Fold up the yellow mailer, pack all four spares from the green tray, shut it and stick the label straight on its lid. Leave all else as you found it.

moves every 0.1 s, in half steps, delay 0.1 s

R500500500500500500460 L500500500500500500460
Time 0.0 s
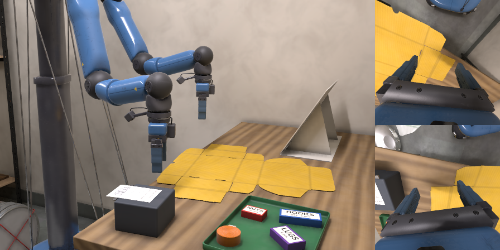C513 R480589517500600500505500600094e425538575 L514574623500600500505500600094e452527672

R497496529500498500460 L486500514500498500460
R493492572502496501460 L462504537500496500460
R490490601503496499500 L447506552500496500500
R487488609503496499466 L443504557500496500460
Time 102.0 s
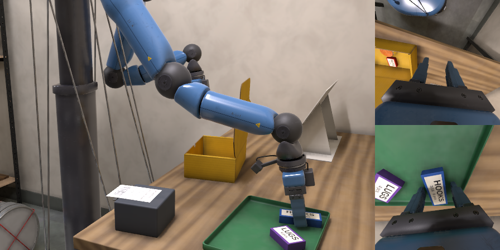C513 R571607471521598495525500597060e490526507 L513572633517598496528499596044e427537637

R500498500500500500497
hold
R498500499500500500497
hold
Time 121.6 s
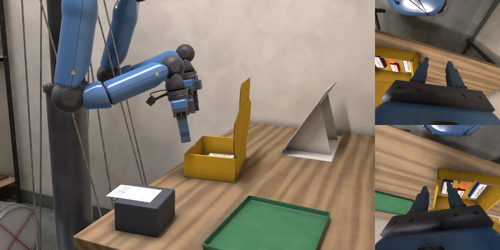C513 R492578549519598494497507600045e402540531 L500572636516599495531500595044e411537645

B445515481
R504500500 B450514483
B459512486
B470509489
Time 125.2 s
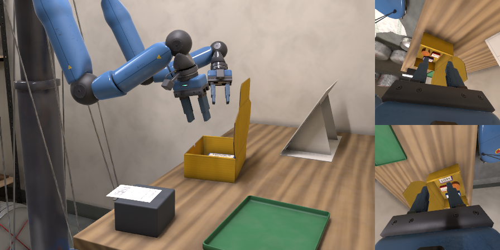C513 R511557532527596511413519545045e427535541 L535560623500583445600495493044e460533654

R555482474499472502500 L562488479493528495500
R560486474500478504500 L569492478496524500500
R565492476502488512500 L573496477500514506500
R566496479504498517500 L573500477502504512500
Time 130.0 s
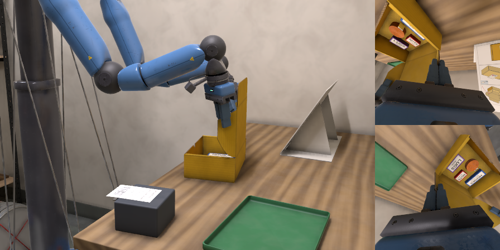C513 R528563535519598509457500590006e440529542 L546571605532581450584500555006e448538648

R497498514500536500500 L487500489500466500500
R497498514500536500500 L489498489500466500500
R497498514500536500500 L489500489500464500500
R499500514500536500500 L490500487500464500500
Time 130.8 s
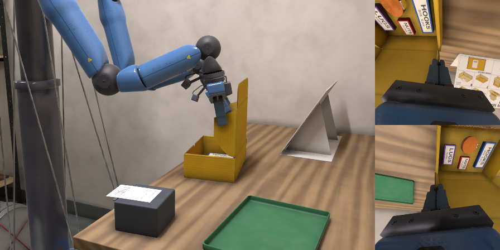C513 R527563540521598498508500600006e438530546 L542571600553581473546500589006e439540646

R503498514500536500500 L495500485500464500500
R501500513501532498500 L494502487499466497500
R489506511498520484500 L490508494495480485500
R475512509492506471500 L482516502491494473500
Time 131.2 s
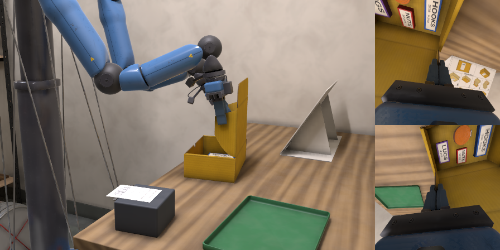C513 R527563543522597491536500593006e436532549 L541571597560579489518500598006e436540644

R466516510492500467500 L476518508491500468500
R468518511492500467500 L477520508492500467500
R473522509490500466500 L483522506490500466500
R476524508490500466500 L485524505490500466500
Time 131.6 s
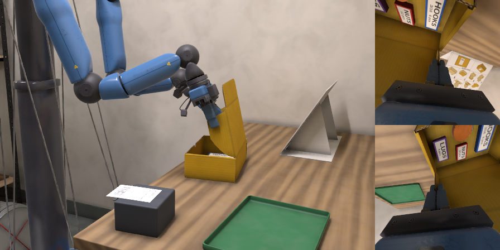C513 R521567545546588484537497593006e415540551 L536575598578560484517503598006e422542652

R476526506490498466500 L487524506492500465500
R477526504490496466500 L487522506494502467500
R480520503491496473500 L490518505496504473500
R485516500490496481500 L494514504499504480500
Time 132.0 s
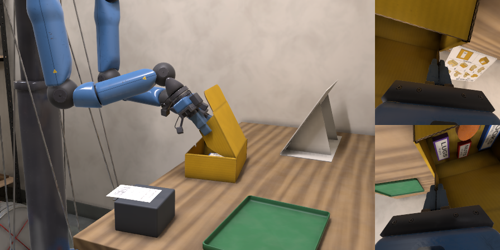C513 R516573546567572479534496594006e396542550 L533581599591536479521505598006e416542657

R489516500491494484500 L496514505500504483500
R491516501493494484500 L498514506500504485500
R496510500495496490500 L499508502499502491500
hold
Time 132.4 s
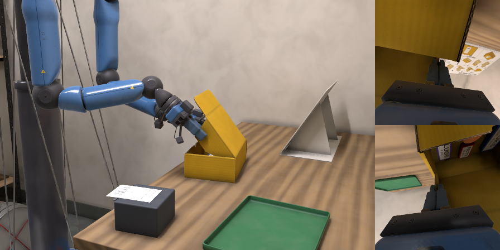C513 R513576547575563478530497595006e390542549 L532583600594525475525503597006e415542657

L500498500500500500500
hold
hold
hold
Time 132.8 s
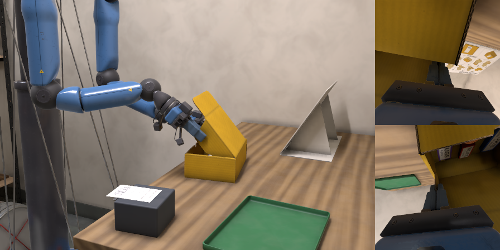C513 R513576547576562478530498596006e390542549 L532584600594524475525503597006e415542657

hold
hold
L498496499
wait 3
R500500500498500499516 L499498502502502501500
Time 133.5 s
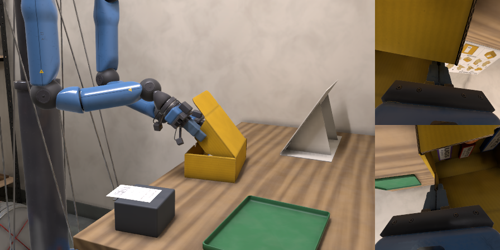C513 R513576546576562478530498595006e390542549 L532583600594524475525503597006e415542657

R498500499496498500500 L499498502503502499500
L499500502503504499500
R496496500498496499500 L499498502503504499500
R467472506 L499498502
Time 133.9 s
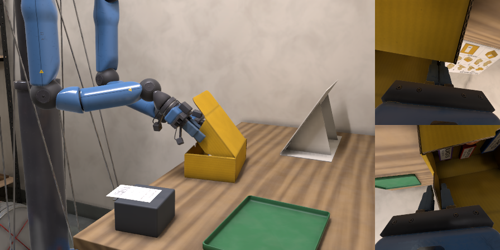C513 R513576547576562478528499596022e389542549 L532583600593524473527501596006e414542657

R440448517497498501540
R441440520492494503540
R458442520488488508540
R476444518484482513540
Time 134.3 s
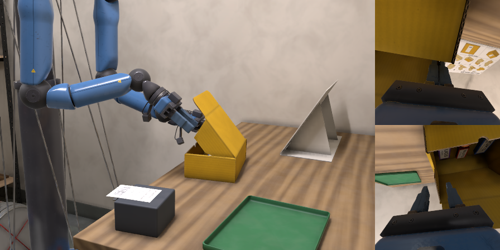C513 R502565550575562479524504597058e380542547 L532583600593524473527500596006e414542657

R486446518479478515532
R489448517479476515500
R490448515479476515500
R490446515479478515500
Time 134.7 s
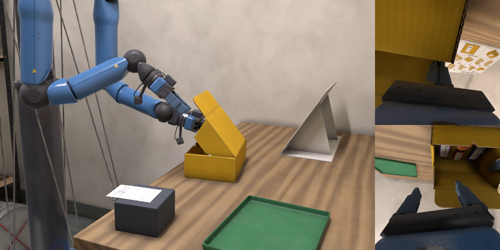C513 R498553554571568481506520598094e385542547 L532583600593524473528500596006e414542657

R491448518479478515500
R495452517479476515500
R502458518479476515500
R513468520479474515500
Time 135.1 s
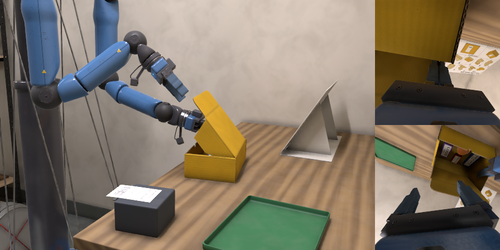C513 R497542558566573482485536592094e394542550 L532583600593524473528500596006e414542657

R524474520482474514500
R532482521483474515500
R539488522483472515500
R542490523482472512500
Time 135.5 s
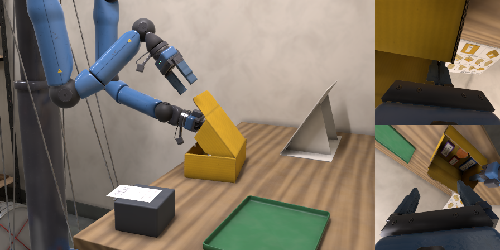C513 R502537563561578485462546581094e408541554 L532583600593524473528500596006e414542657

R542492523482472512500
R542490523484472513500
R542490523484472513500
R542492523484472513500
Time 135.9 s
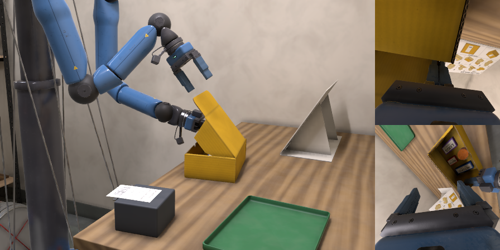C513 R512535568556582487442550564094e422537558 L532583600593524473528500596006e414542657

R542492523484472513500
R543490521484472513500
R542490523484472513500
R541494522484474513500
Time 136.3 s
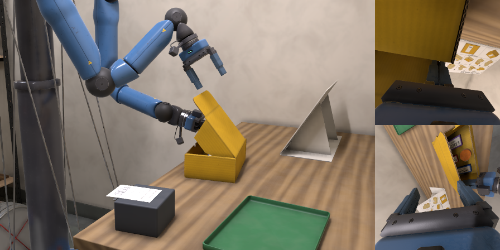C513 R522533573550586488424550542094e434532562 L532583600593524473528500596006e414542657

R533502520486476514500
R515532517492482514500
R497562512498490516500
R482564508502496516500
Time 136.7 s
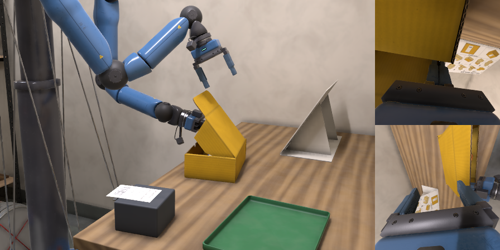C513 R527538577542590488414543525094e439529564 L532583601593524473528500596006e414542657

R474550507506500513500
R479546505504502517500
R486550503505500521500
R496550500508500523500
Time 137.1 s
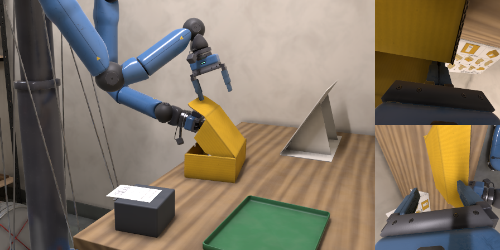C513 R523548578532594491409533526094e437530563 L532583601593524473528500596006e414542657

R501552498508500524500
R505552498506500524500
R508552497506502524500
R509544495506502522500
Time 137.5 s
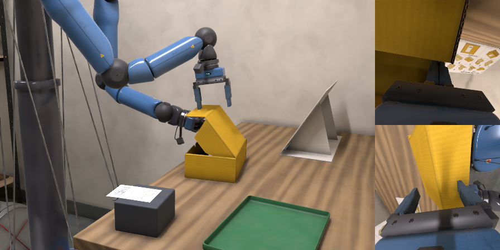C513 R523560579510599497404511527094e444525562 L532583600593524473528500596006e414542657

R510536495505500519500
R510532497506500517500
R508532497506500517500
R510532495505500519500
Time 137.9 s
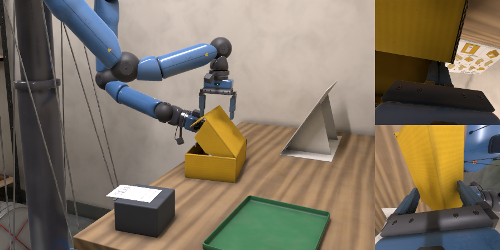C513 R525567578493600502404493527094e452519561 L532583600593524473528500596006e414542657

R513528494504502517500
R508518497503502510500
hold
hold
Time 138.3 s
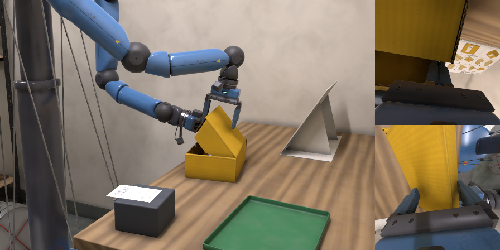C513 R527572577482598505406481527094e459513561 L532583600593524473528500596006e414542657

R501500498499500497482
hold
hold
hold
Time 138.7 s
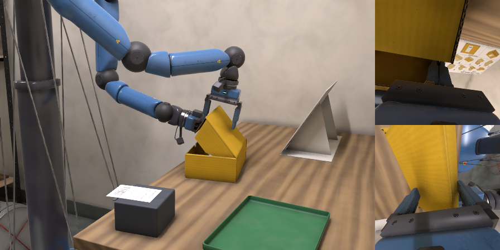C513 R527572577482598505406481527094e458514561 L532583600593524473528500596006e414542657

hold
hold
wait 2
L498498499500500500518
hold
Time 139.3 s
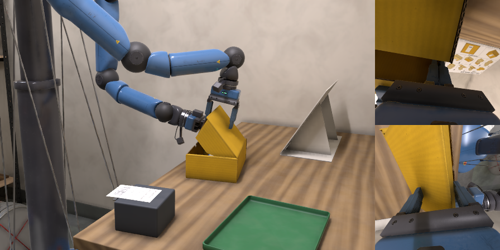C513 R526572577482598505405481527076e458514561 L532583600593524473527500596006e414542657

R503500499
hold
L500500500
hold
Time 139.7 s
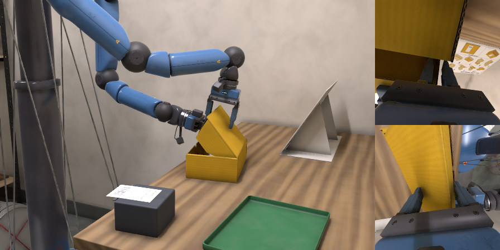C513 R527572577482598505405482527076e458514561 L532583600593524473527500596024e414542657

hold
hold
L478494506
L439484519
R498504499498500495500 L421478527
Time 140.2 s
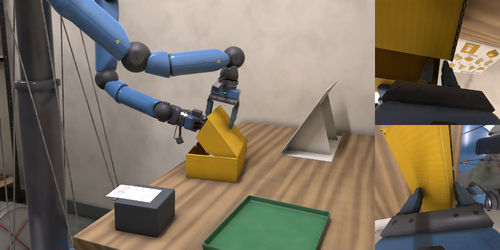C513 R527572577482598505406482527076e458514561 L528582601593524473527500596024e409541661

R495508502497500490500 L430472530
R492512503496500488500 L443470531
R490514503495500485500 L450472530
R490518503494500483500 L461478521506504500500
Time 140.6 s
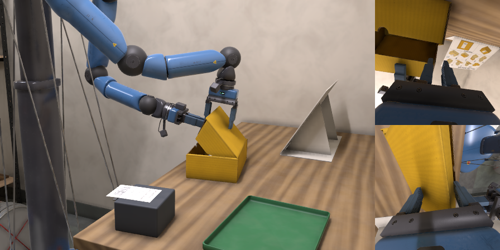C513 R526573578490599503404489527076e452519561 L513576608593524473527500596024e397538672

R490522505494500478500 L481486510514510503500
R488526504493500474500 L493492502517516505500
R490524503494500478500 L496494499517516505500
R493520502496500483500 L496494499516512504500
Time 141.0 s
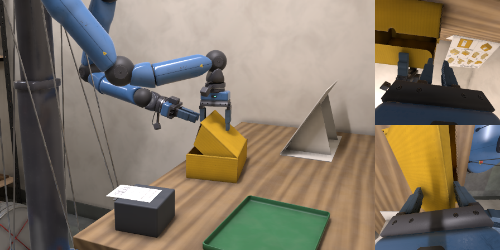C513 R523578578507600498404508528077e441528561 L509573610590530468536492593024e392536673

R495518502497500486500 L498496499515510506500
R495518502495500485500 L498496499515512506500
R495520502496500483500 L496494499517516505500
R495520502497500481500 L494494498523518507500
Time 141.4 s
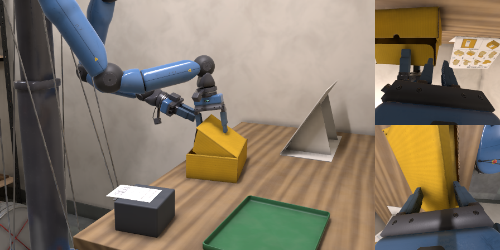C513 R522581579519598494406520527076e433532561 L508572610586537464545483588024e390536671

R496522500496500483500 L493492497527520508500
R497520501495500485517 L490490498527522508500
R490514503499500497500 L492492499527524508500
R483508506504500517500 L494492498527524508500
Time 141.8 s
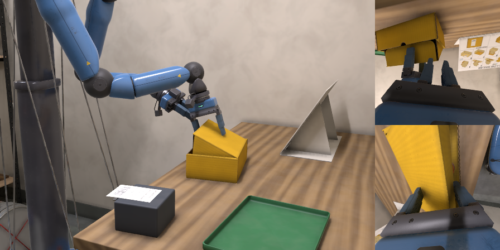C513 R521585579531595491409533526077e427535560 L506570610577550460559470575024e389536668

R483504506508500529500 L492490499527522508500
R490500503509500532500 L491492501528522511500
R493504502509500527500 L493492502528522511500
R493510502507500520500 L493492502527522508500
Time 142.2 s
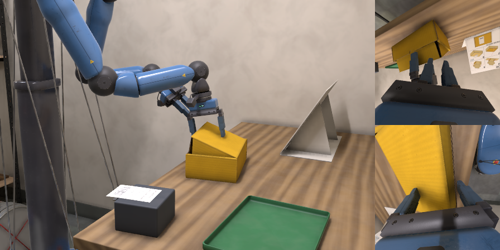C513 R518584580513599496405514528093e435531561 L504568610565564459573461556024e393538665

R493514502504500517500 L490492503527522508500
R496516500504500517500 L490490503527522508500
R497520501 L492490503527522508500
R498522499502500505500 L492492503526522510500
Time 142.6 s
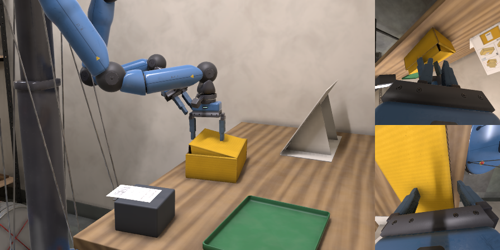C513 R517587580502600499404502528093e439529561 L502566611554575463583456534024e399540663

R498520499 L493490502526522510500
R500516500 L492490503529522509500
L491490505529522509500
L492490503527522508500
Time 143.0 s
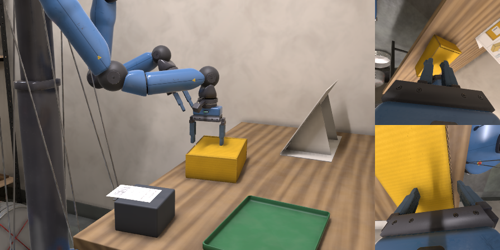C513 R517590580501600500404501528093e439529561 L500564612543586472590458509024e408541659

R500486500 L492490503527522508500
R500462500 L494490504526522510500
R500440500498500493500 L494488504526520510500
R497428501496500483500 L491488505525520508500
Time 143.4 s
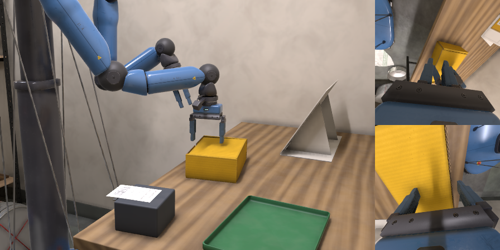C513 R517585580501600500404501528093e438530561 L498562612533593484593465486024e417542655

R497446501495500485500 L492492503517514505500
R497472501497500492500 L495496502509506504500
R500492500
hold
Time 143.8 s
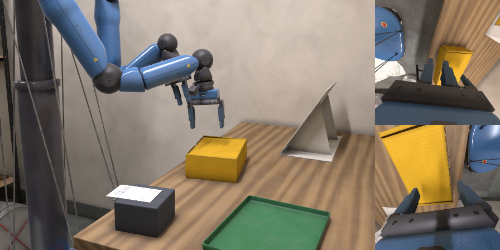C513 R517575580510599497405511528093e435531561 L497560613528596492592470474024e420542654

L502502501500500500500
L500500500
R498498499
hold
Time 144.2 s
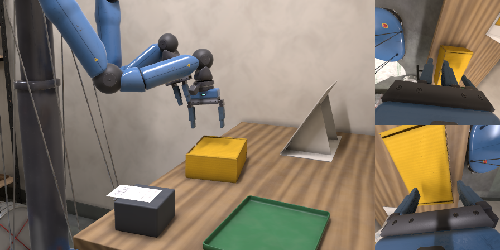C513 R517575580510599497404510528093e436531561 L497560613528596492592471474024e420542654

hold
L498500499
hold
hold
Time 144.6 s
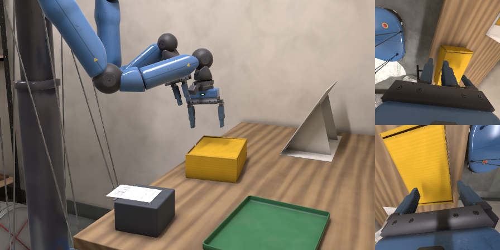C513 R517575580510599497404510528093e435531561 L497560613528596492592471474024e420542654

R470498477497498486460
R440496455493494474460
R429494446493494469460
R429492446493496469500
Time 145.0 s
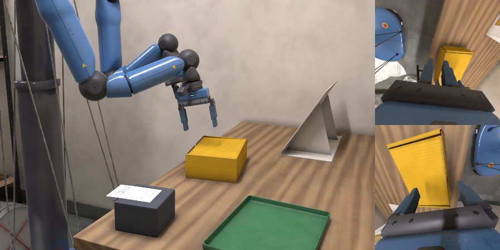C513 R509574574523597495406523524092e424536558 L497561613528596492592471474024e420542654

R429494446493496469460
R433494446493494469460
R434494448493494469470
R433494448494496472500
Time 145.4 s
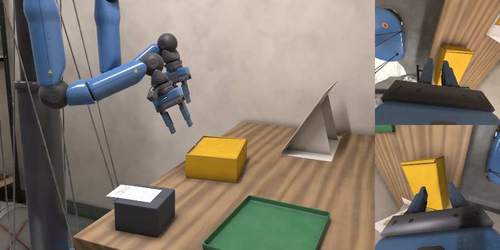C513 R494573562545589491413546519047e396542550 L497560613528596492592471474024e420542654

R431494447494496472500 L499500502
R430492449493494469500
R430492449493494469500
R436492451494496472500
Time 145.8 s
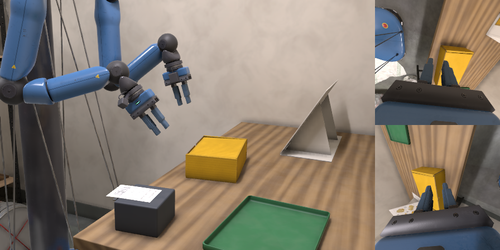C513 R476571549567574489427567512026e358535545 L497560613528596492592471474024e420542654

R460494471497498481500
R488498491
R503500499498500499500
hold
